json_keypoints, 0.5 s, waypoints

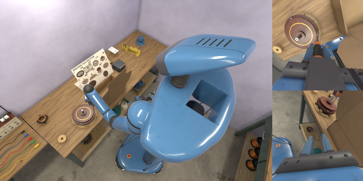R 319 -89 128, 55 63 -55, 81 -26 52, 30. L 562 138 207, 2 -1 -100, -60 -80 -1, 30. Base. Camera -8 502 1380, 25 -51 -83, -80 -58 11
{"right": {"points": [252.9, -163.8, 193.4, 299.1, -82.1, 114.6, 339.8, -95.3, 140.8]}, "left": {"points": [559.6, 138.8, 326.9, 547.2, 117.8, 206.8, 577.3, 158.1, 207.2]}, "base": [0.0, 0.0, 0.000]}

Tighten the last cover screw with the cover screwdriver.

{"right": {"points": [252.9, -163.7, 193.4, 299.1, -82.0, 114.5, 339.8, -95.1, 140.8]}, "left": {"points": [559.3, 138.8, 327.2, 566.6, 128.7, 207.4, 556.9, 146.2, 207.0]}, "base": [-0.1, 0.4, 0.000]}
